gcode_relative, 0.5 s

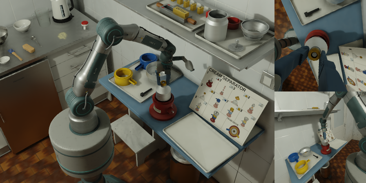R 566 3 241, 1 1 -100, 92 -40 1, 34. Base. Camera -201 -1200 1449, 32 67 -67, 89 -46 -4

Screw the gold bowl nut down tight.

G91 G1 X-10.0 Y-8.6 Z-0.2 A-0.1 B0.5 C-47.6 S23.7
